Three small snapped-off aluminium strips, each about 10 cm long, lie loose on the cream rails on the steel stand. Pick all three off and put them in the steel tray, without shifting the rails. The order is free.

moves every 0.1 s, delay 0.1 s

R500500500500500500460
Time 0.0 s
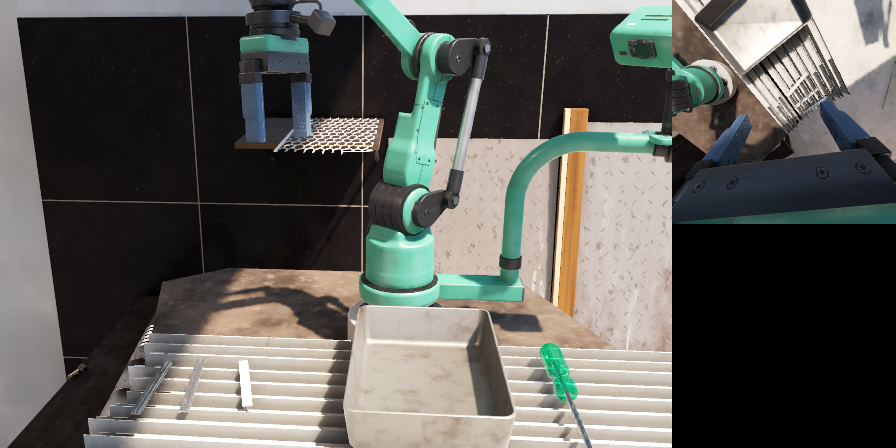C517 R486532437504599487450490414076

R498507499499503499460
R495519497496507496460
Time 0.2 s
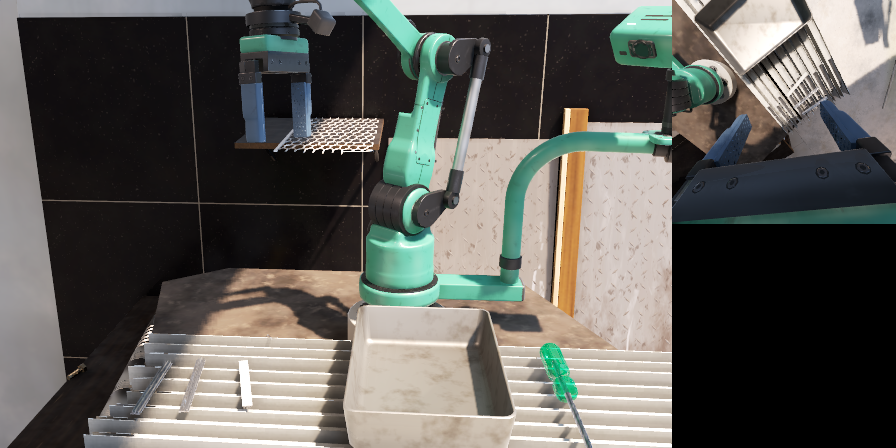C517 R486533437504599486449490415076

R492528496494511494500
R491530496493514493475
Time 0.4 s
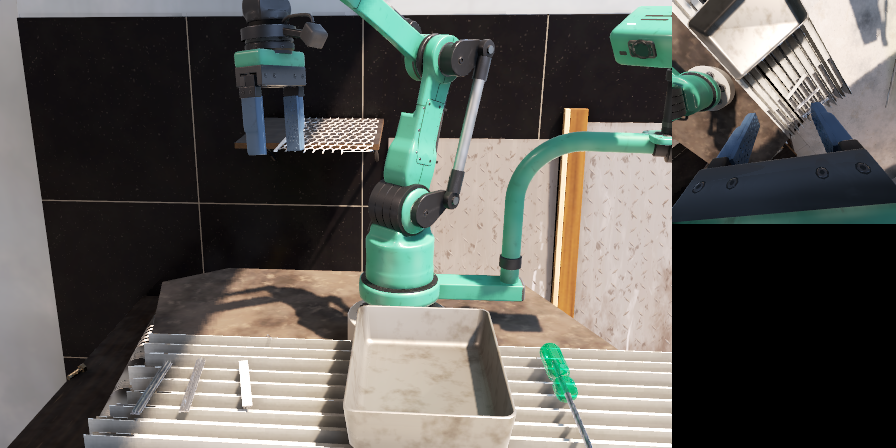C517 R484539436507598482442489419036

R491529495493515493500
R492528495492515493500
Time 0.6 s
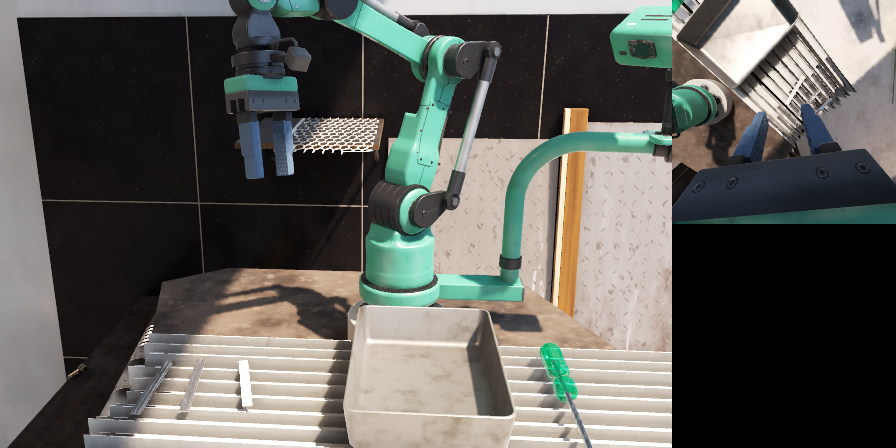C517 R482545435510597476433488427032

R493527495492515493500
R493526495492516492500
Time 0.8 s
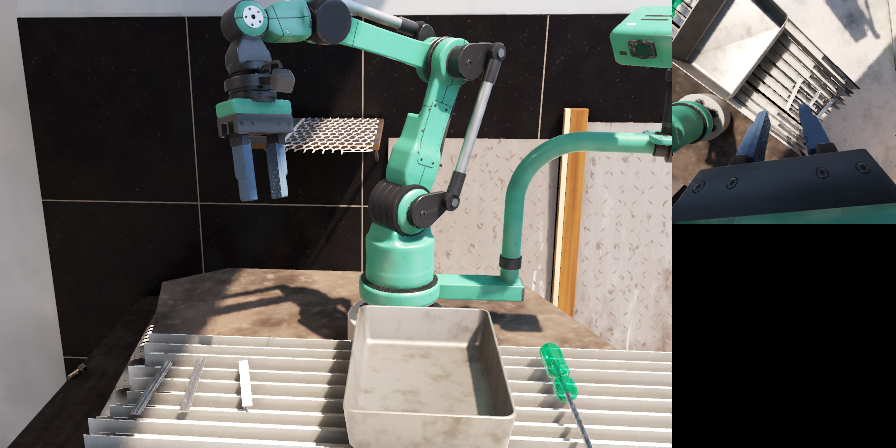C517 R481551434512594469425488435032

R493525494493515493500
R493525494493515493500
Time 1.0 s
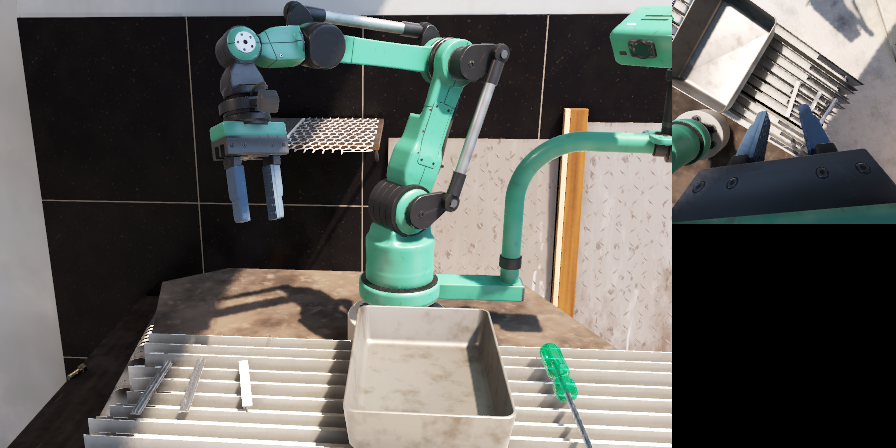C517 R480556432513592462417489445032

R493525493493515493500
R492526493492515493500
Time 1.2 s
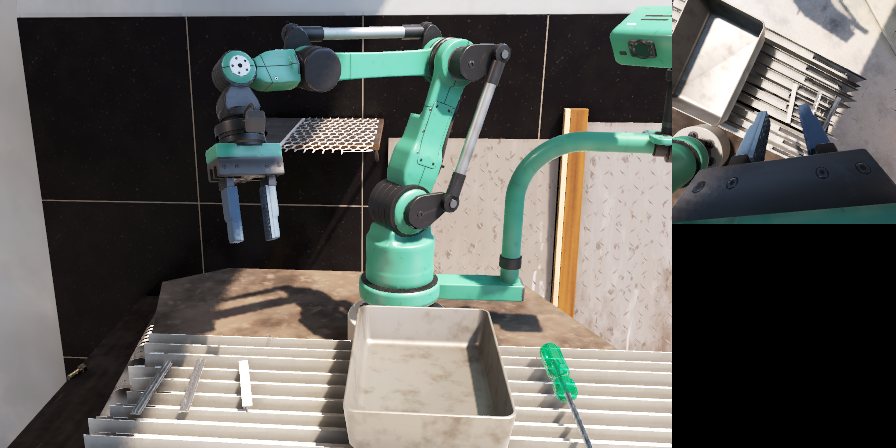C517 R478562431513589456411491455032

R493527492492515493500
R494528491493515492500
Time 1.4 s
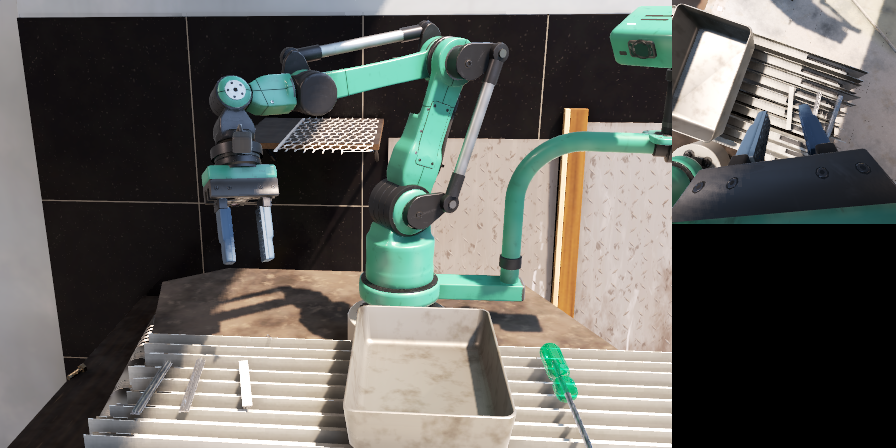C517 R477567429513585449406493465032

R495528489493514493500
R496527487494512494500
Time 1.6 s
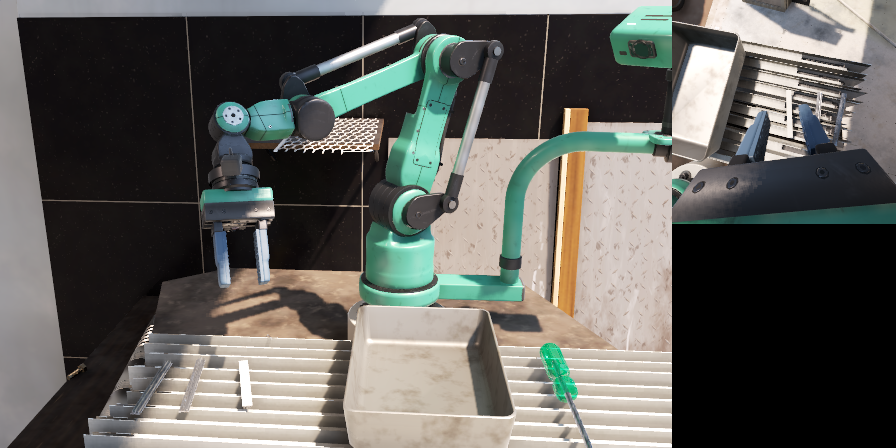C517 R475573427512582444403497476032

R498520490496508496500
hold
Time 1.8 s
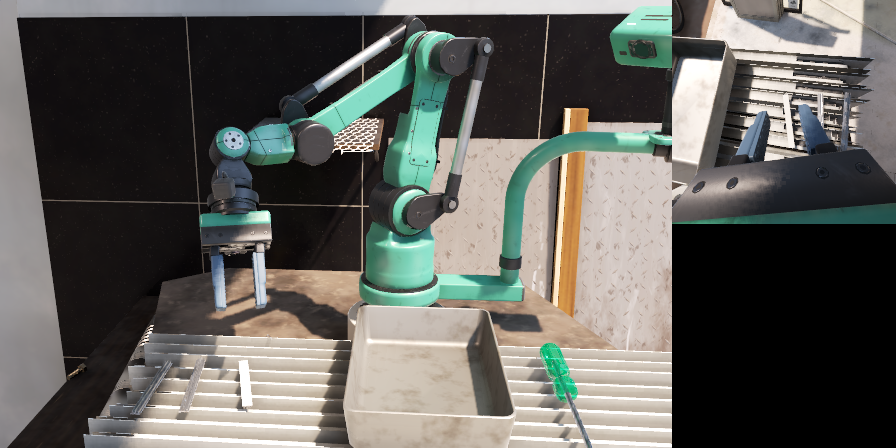C517 R475578425511580441402500482032

hold
R500502500500500500500
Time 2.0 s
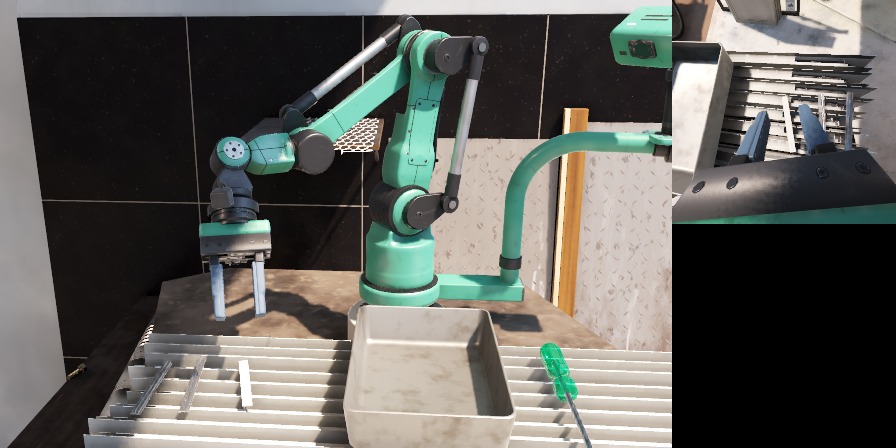C517 R475578425511579440401500483032

R500511500
R500521500
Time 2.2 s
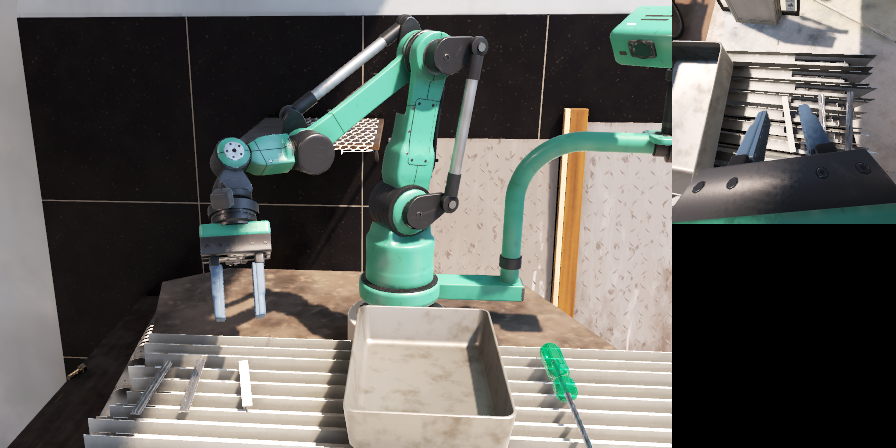C517 R475580424511579440401500483032

R500527500
R501528500
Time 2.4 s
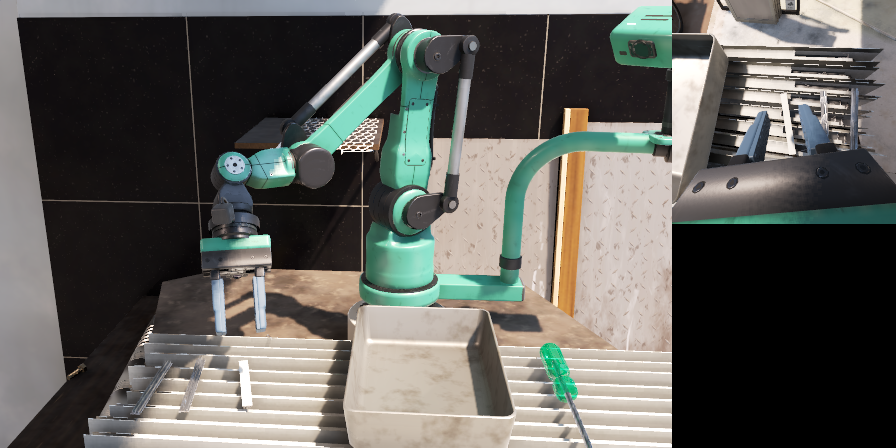C517 R475586424511579440401500483032

R501526499
R501522498
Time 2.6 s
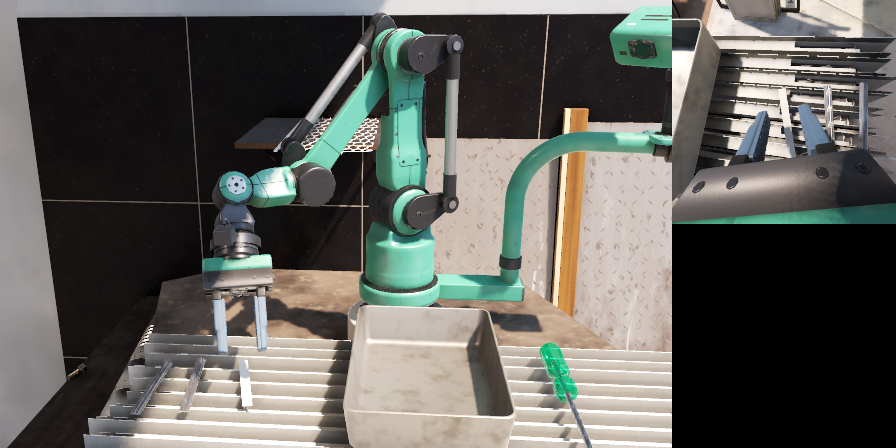C517 R475591424511579440401500483032

R501518497
R501514496
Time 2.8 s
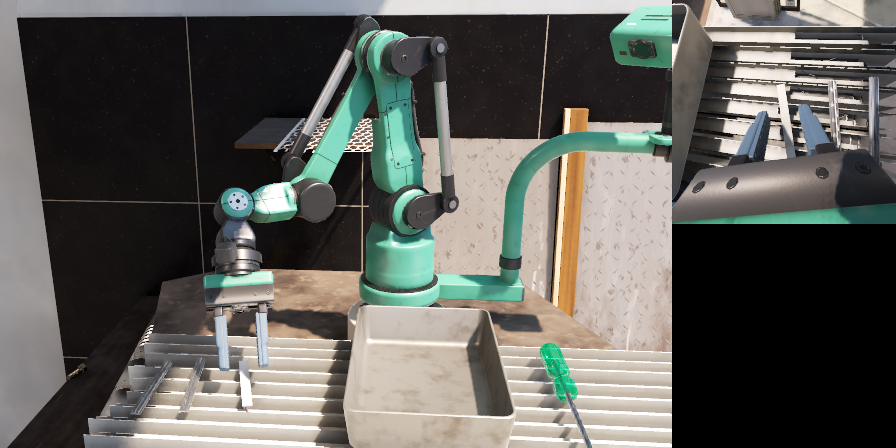C517 R475595424511579440401500483032

R501510496
R501507497
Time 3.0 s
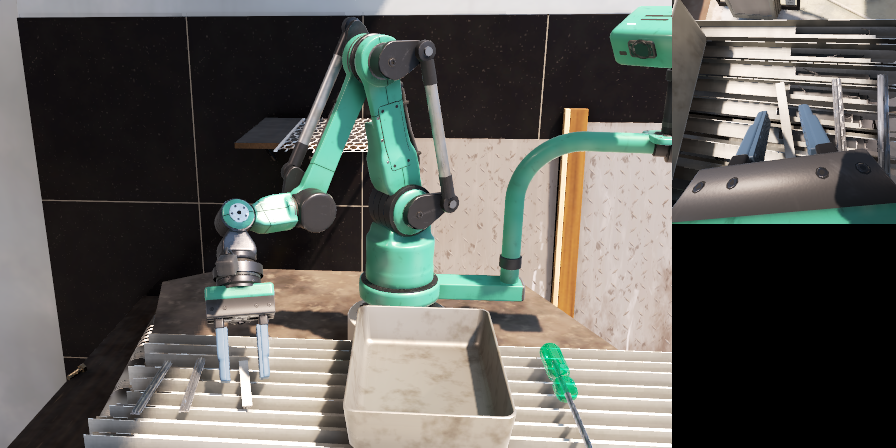C517 R476597423511579440401500483032

hold
hold
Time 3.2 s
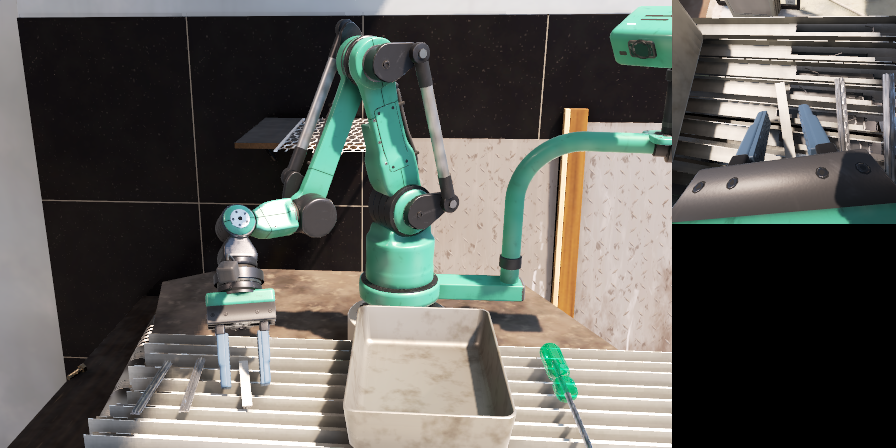C517 R476598422510579440401500483032

R500500500
R500500500500500500468
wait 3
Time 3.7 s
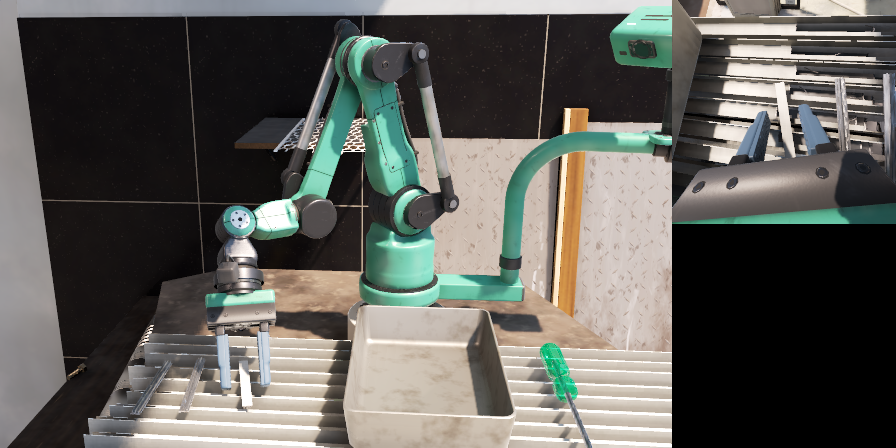C517 R476598422510579440401500483032

hold
hold
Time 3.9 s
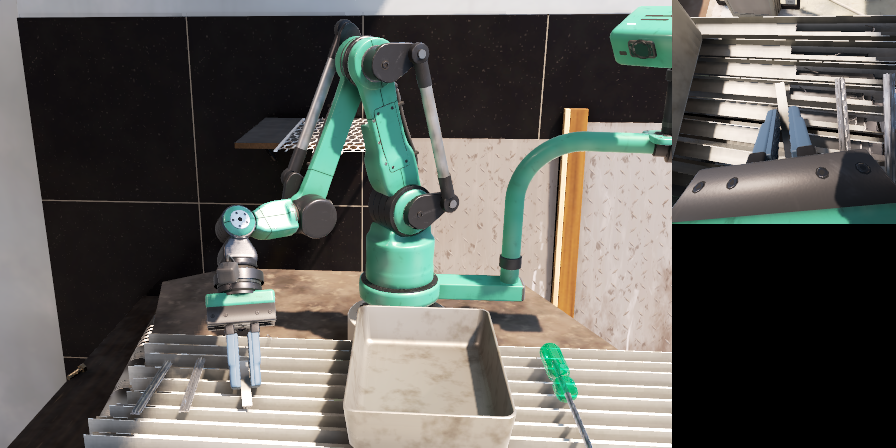C517 R476598422510579440401500483009

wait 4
R501492500
R503482500
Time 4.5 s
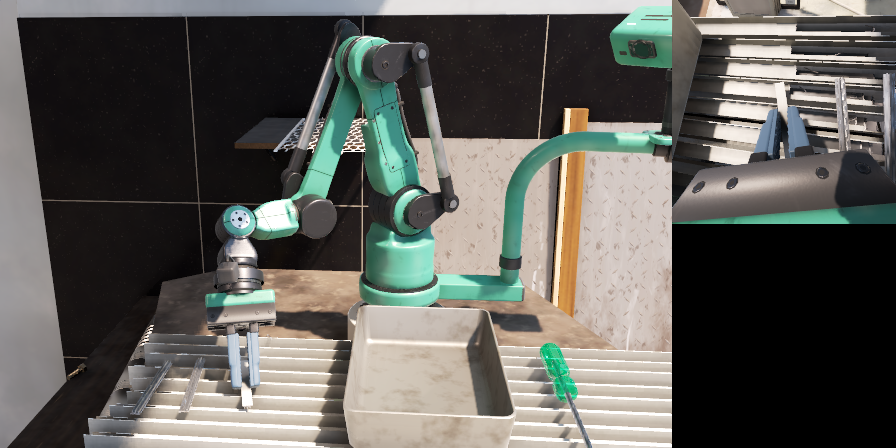C517 R476598422510579440401500483008

R511473499500495500500
R521468499500488500500
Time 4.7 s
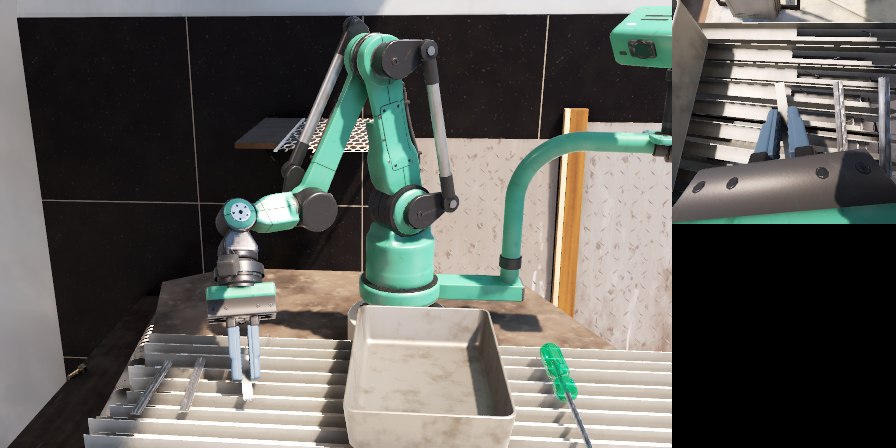C517 R477594422511580440402500482008

R530471499500484500500
R536478499500482500500
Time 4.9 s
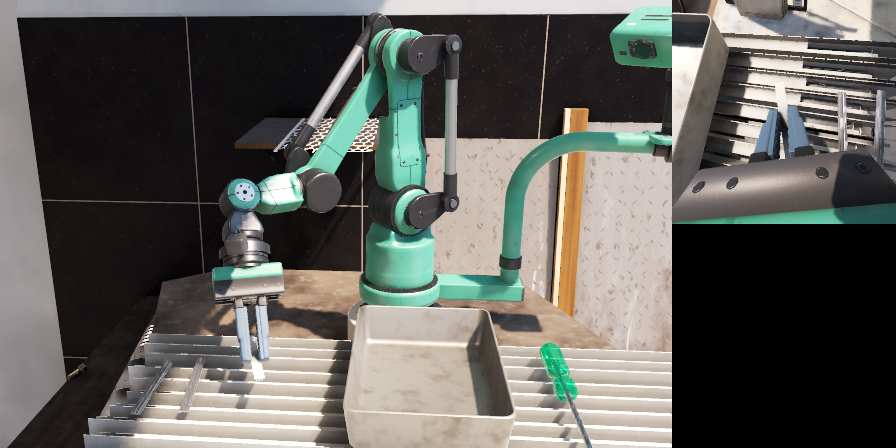C517 R482587422517580442404500472008

R538485499500482500500
R539490499500481500500
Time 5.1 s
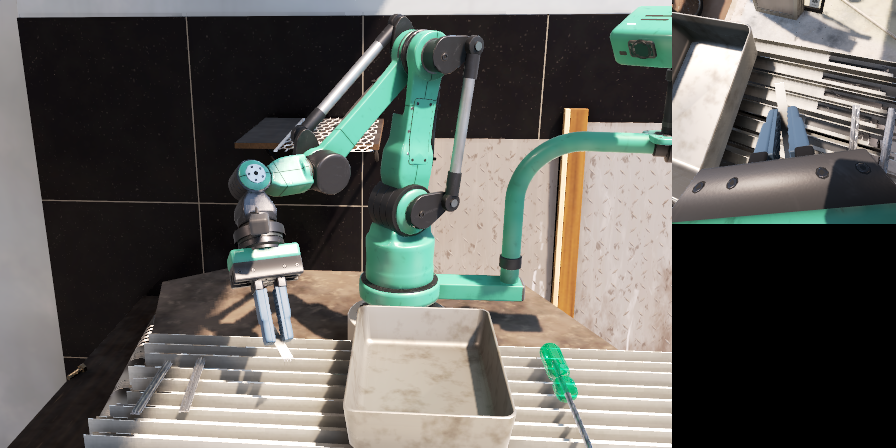C517 R490583422524580445408500460008

R538494499500481500500
R538496500500481500500
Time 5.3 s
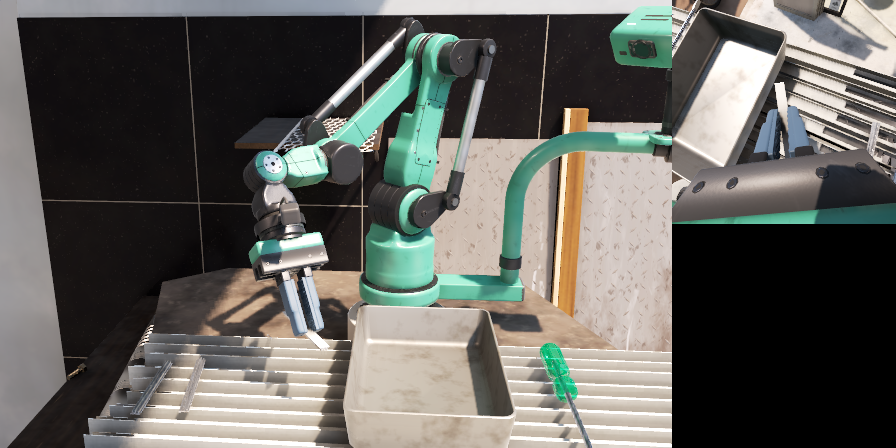C517 R498581422531580449415500448008

R539498500500482499500
R540501500500482499500
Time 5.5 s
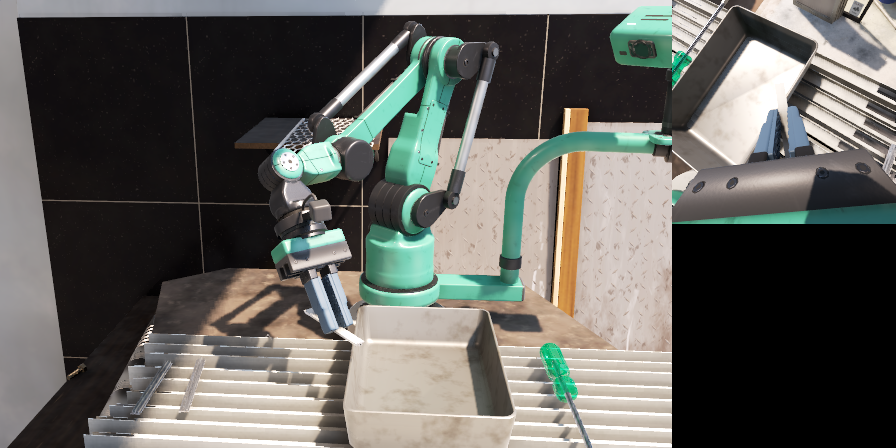C517 R506580422537580453422500437008

R542505499500482500500
R543510499500483500500
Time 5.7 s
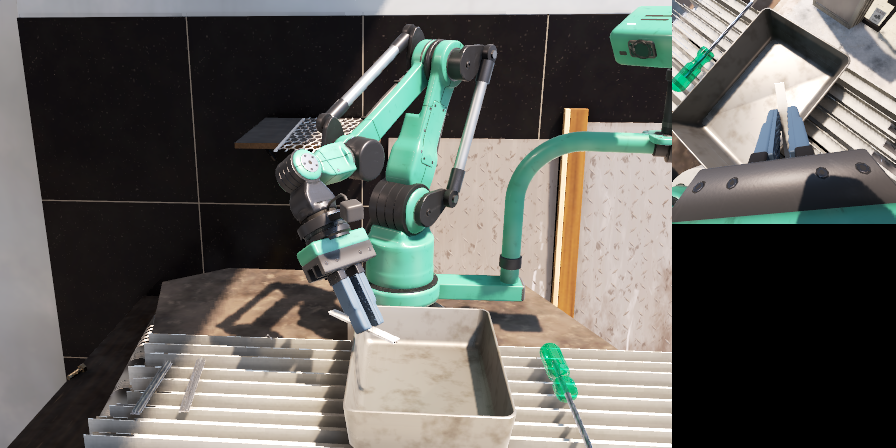C517 R514581422544580459431500427008

R536519499500489500500
R524526499500495499500
